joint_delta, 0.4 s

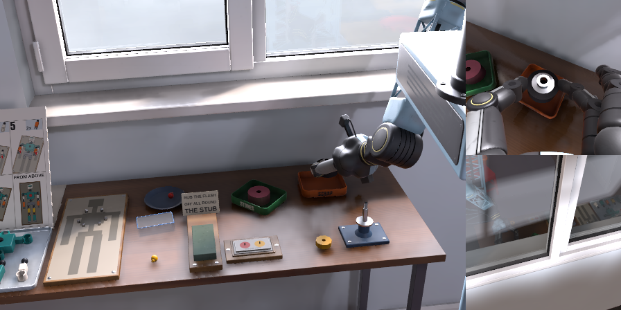R joints 4 88 22 119 -11 -72 55, 603 259 80, 73 38 -57, 49 -87 3, 47, tips 0 -37 176, 30 95 176, 0 33 178, -30 94 176. Torso joints 722. Camera -672 470 824, 87 2 -48, 0 -100 -4

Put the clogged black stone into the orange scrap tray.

R492513520476550489496485t500506499i500501500m500491498
